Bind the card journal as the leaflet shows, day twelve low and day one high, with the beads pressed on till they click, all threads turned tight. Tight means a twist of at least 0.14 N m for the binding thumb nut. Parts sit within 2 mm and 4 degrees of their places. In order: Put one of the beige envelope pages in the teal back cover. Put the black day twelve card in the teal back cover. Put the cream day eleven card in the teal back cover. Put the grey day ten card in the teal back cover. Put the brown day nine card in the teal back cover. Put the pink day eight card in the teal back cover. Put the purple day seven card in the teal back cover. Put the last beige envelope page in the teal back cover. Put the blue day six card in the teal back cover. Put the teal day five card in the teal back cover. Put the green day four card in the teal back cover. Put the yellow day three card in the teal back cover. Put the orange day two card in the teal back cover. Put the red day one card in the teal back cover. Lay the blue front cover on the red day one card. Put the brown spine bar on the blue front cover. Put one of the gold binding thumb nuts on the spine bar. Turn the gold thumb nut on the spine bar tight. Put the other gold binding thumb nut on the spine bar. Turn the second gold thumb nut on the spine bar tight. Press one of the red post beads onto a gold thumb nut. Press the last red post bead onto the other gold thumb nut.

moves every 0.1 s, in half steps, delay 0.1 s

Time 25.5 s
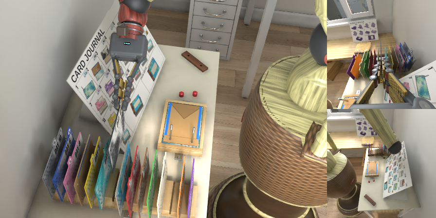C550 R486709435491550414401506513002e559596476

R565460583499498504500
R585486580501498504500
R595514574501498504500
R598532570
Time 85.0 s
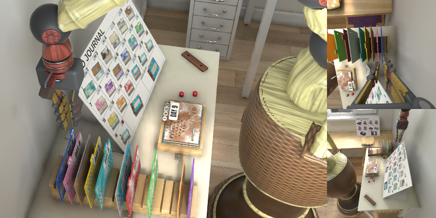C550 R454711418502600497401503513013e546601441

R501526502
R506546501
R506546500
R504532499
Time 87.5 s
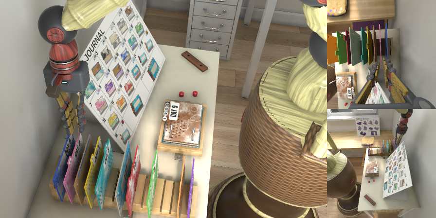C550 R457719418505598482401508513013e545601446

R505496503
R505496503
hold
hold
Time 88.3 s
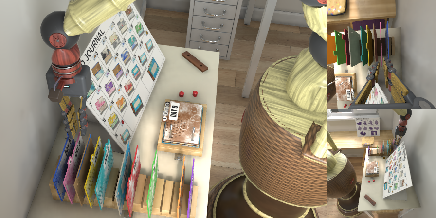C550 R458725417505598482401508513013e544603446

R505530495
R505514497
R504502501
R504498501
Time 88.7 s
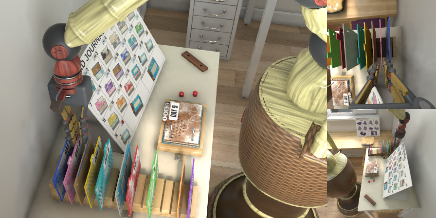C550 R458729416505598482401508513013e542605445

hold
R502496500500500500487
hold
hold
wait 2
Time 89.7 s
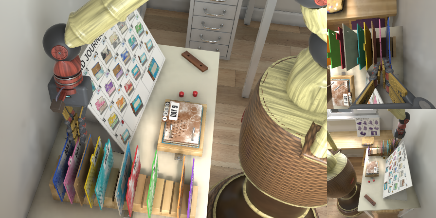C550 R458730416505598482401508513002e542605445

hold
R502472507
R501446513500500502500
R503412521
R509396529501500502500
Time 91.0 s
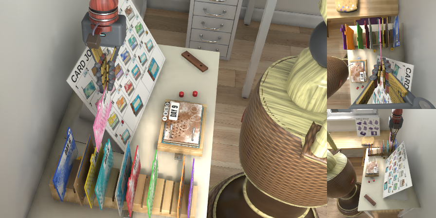C550 R482699439500598481401503513002e577581457

R610522570
R608530571
R606538570502500500500
R604544570
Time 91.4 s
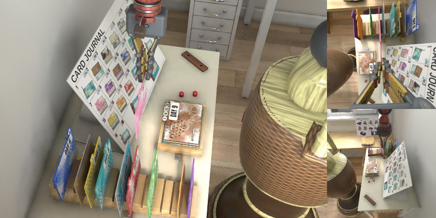C550 R504705453499598481401502513002e592577461

R600548569502500500500
R590554566502500500500
R573566562
R556574556
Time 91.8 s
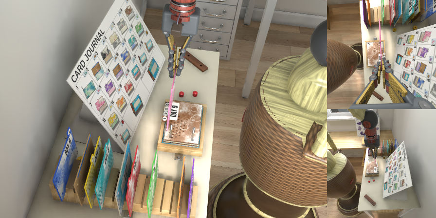C550 R523716467497598481401500513002e599577464

R537574542
R523564531
R513544516
R506526508501500502510
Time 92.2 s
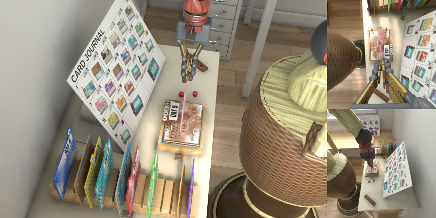C550 R530731475498598482401501513002e592581468

R504510501501500502507
R504500501
hold
hold
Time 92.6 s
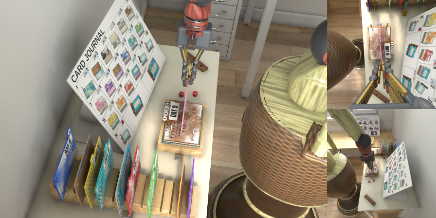C550 R530734475497598483401500513008e591581468

hold
R502500500496500501500
R505506503477500502500
R507512506451500504500
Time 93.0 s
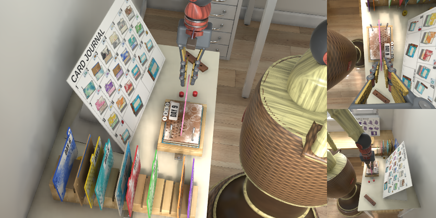C550 R530734475497598480401500513013e590582470

R504518507430500507500
R502520507419500510500
R500520506416500512500
R502516507420502513500
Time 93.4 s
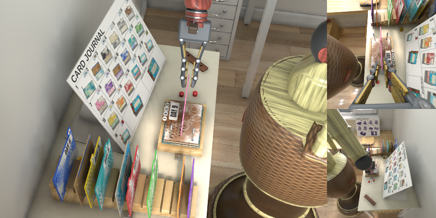C550 R530738477493576436401501512013e575597494

R503516505425502512500
R505514503427502510500
R505514503430502509500
R505512503438500507500
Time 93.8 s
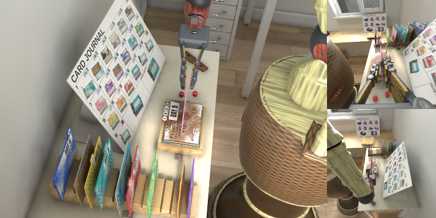C550 R530741479488532406401500513013e563625520

R503510503451500506500
R502504500468502504500
R502500499483502504487
R503498497493500502500
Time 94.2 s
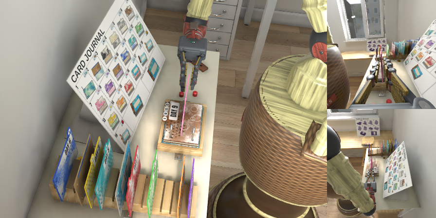C550 R531743480487501401401500513013e558642528

hold
hold
hold
hold
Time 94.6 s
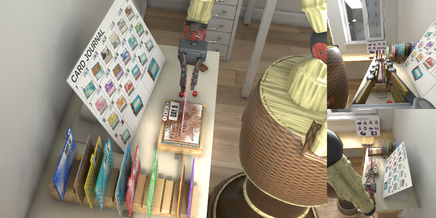C550 R531744480487500401401499513009e558643528

hold
hold
hold
hold
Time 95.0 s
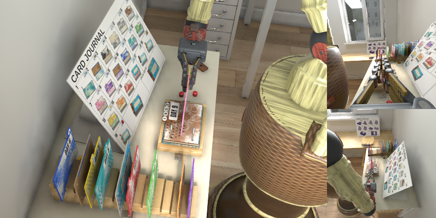C550 R531744480487500401401499513002e558643528

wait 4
R499496496
hold
R499498496
hold
hold
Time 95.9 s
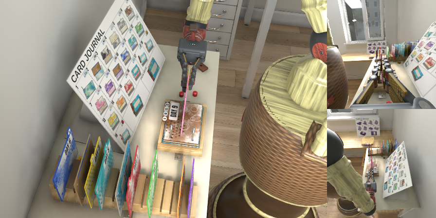C550 R530744479487500401401499513002e557643528

hold
R502490499499500487500
R500482498499500471500
R498478500499502446500
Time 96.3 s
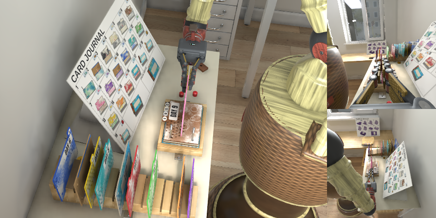C550 R530743479487500401401506513002e558641527

R499480498498502425500
R496484499497504415500
R496484499496506410500
R496484499497508408500
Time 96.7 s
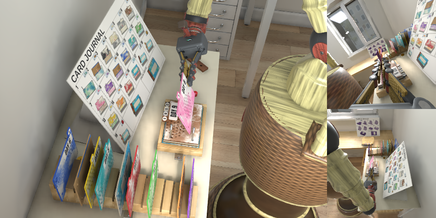C550 R529739479487506401418556514002e558634526

R496484499497508408500
R497486497497510408500
R497488495498510413500
R497490489497508431500
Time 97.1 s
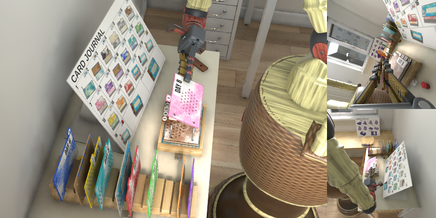C550 R528737479486512402471595516002e559628524

R496494483498506452500
R498500477500504475500
R498504477501502490500
R500502484
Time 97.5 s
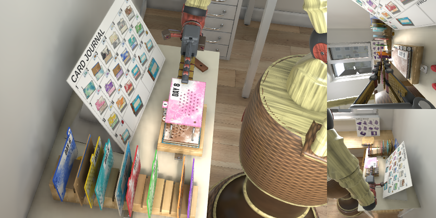C550 R527737475487515402501599515002e557626522

hold
hold
hold
hold
hold
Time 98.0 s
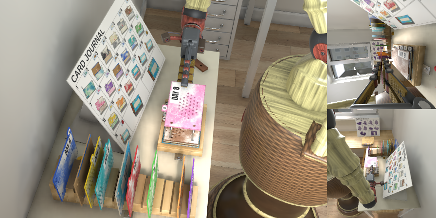C550 R527737474487515402502599515002e557626521

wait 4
R502502499
R502506499
R502510499
R500514500
R500516500
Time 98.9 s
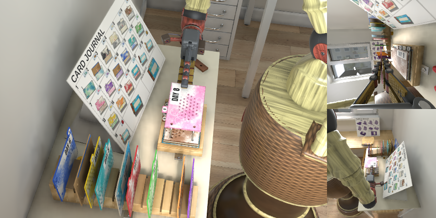C550 R527739474487515402502599515002e556628522

R502512499
R503506497
R502500499
hold
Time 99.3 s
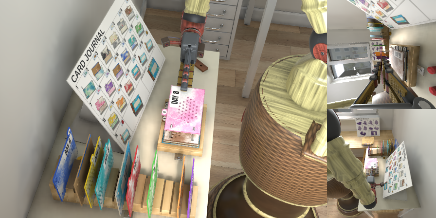C550 R527742474487515402502599515002e555630523

hold
hold
R500514498
R502530499
R502542499
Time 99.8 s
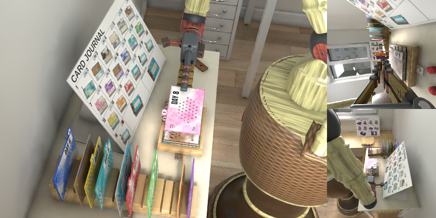C550 R527744474487515402502599515002e554633524

R502542500
R502532499
R500518498502500500510
R501506496502500500507
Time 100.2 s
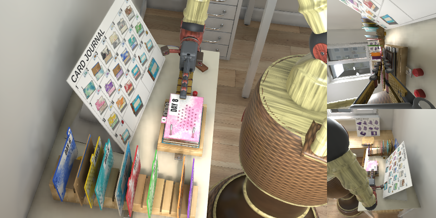C550 R527752474487515402502599515002e552640526

R502500499
hold
hold
hold
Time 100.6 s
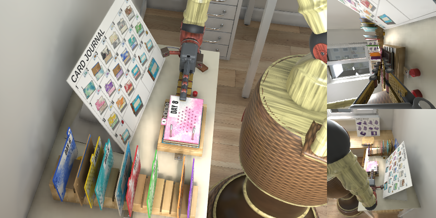C550 R527753474487515402502599515009e552640526

hold
hold
R503496511
R504496526
R506496541
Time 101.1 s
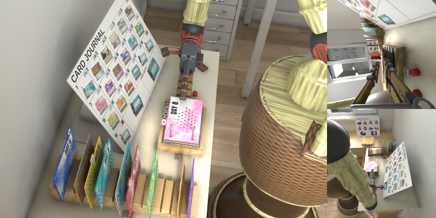C550 R528753476487516402502599515013e553640527

R506494541501500502500
R509480506506496516500
R507464463512492534500
R509446426520486553500
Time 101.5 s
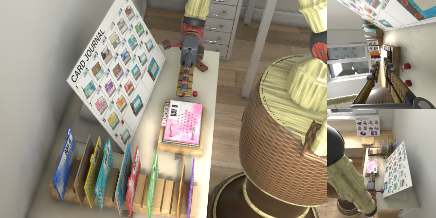C550 R529750480487517402494598518013e556635526

R511434410525482564500
R513430402526480569500
R513436400526476569500e527406393
R513448394526474569500e528420392
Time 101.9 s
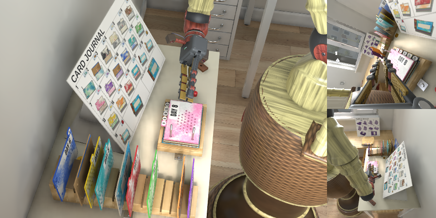C550 R531738461489529405449581531013e560614507

R514464390524472566500e526434391
R510482387522470566500
R510500387523468564500
R506516394521468557500
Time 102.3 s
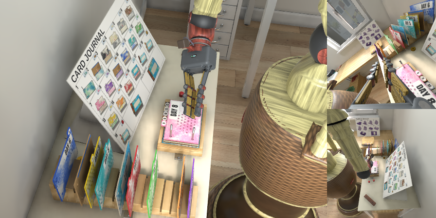C550 R532732438491541409413541528013e565603484

R505526406518472550500
R503526433511480536500
R502520459507488520500
R500510484
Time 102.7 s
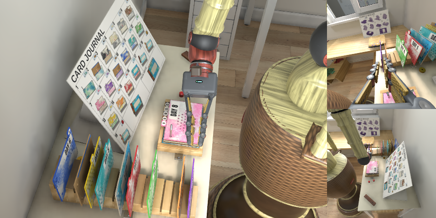C550 R533737420493549413401510514013e565603473

R501502496
hold
hold
hold
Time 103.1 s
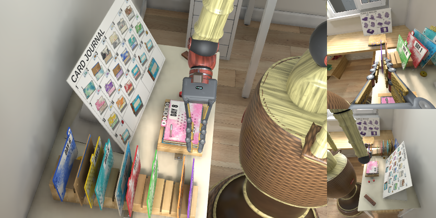C550 R533739419493550414401508513013e564603472

hold
R504498501500500502500
R503498503
hold
hold
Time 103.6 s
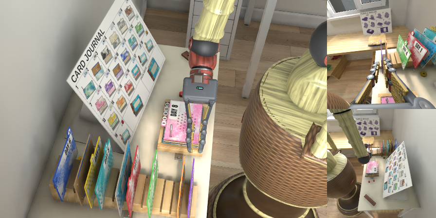C550 R533739419492550413401507513013e564604472

hold
R501504488
R501512473
R499518463
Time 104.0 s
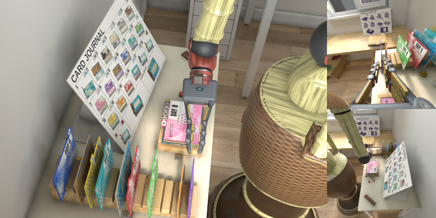C550 R532740416492550413401507513013e563605471

R499518463
R501514473
R502506486
R501500496
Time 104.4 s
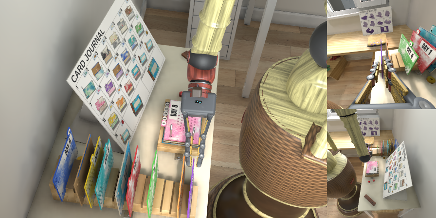C550 R532744410493549413401507513013e560608467

hold
hold
R502498500500500500487
hold
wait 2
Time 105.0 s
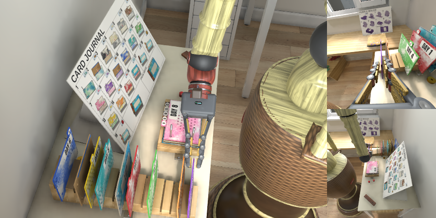C550 R532744410492549413401507513010e560608467

hold
hold
hold
hold
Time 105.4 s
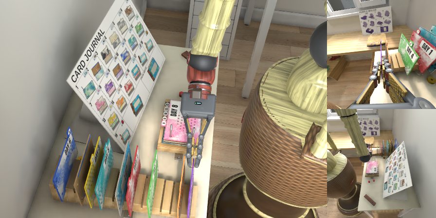C550 R532744410492549413401507513002e560608467

hold
hold
R502476509
R501454519
R502434540
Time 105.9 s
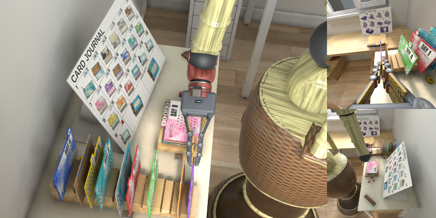C550 R531740411492550414401507513002e563604467

R505424559
R507418578
R510420591500498502500
R507428601499498504500
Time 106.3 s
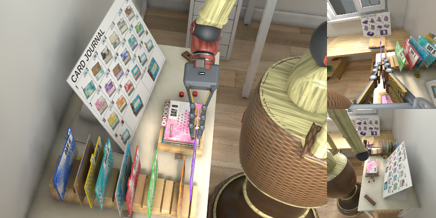C550 R533724427491550414401506514002e577593474

R504442606
R499466609499498504500
R494492612501498504500
R491518615501498504500
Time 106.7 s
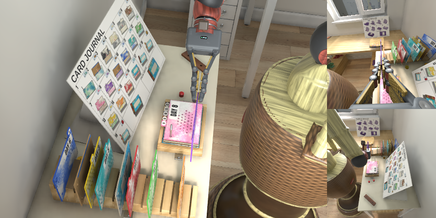C550 R533717450490550414401503513002e582591483

R490538613501500504500
R492552605501500504500
R493558593
R496556571501500502500
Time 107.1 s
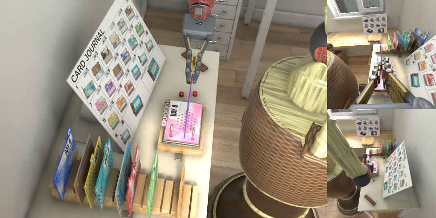C550 R531726472489549414401501513002e575600499

R498550547
R500536523
R500522506502500500510
R500510500502500500507
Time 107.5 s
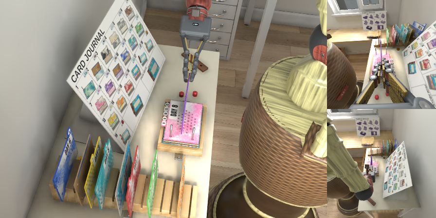C550 R530735479489549414401500513002e571607506

hold
hold
R502498499
hold
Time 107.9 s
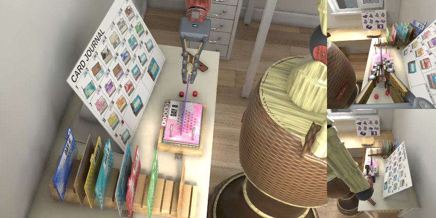C550 R530735479489550414401500513013e571607506

R502500499498500501500
R502506500483500502500
R502514500466500504500
R500522502451500506500
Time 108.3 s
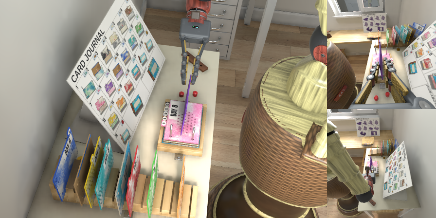C550 R530737479488540409401500513013e568614512

R501526502445500506500
R504522501451500506500
R504516499461502507500
R503508497476502504500
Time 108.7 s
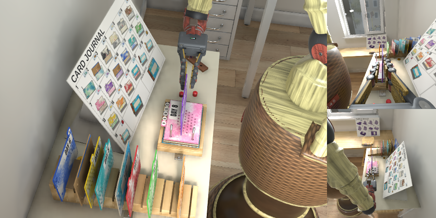C550 R530742480488506401401500512013e559637526

R503504497485502502487
hold
hold
R500498498
